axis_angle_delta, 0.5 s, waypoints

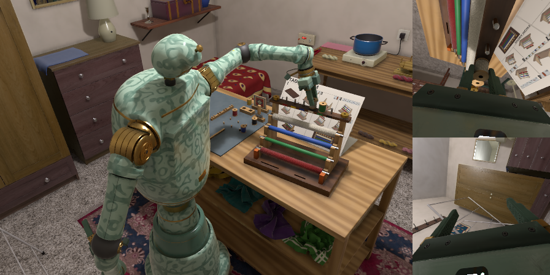R -229 -271 786, -80 45 40, -14 52 -85, 110. L 465 488 1092, 34 -7 -94, 21 98 0, 30. Base. Camera 627 -808 1767, -40 73 -56, 90 44 -7

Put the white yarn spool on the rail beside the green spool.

left position: 0.0 0.0 -1.1; gripper: 2.1
base: 0.0 0.0 0.0
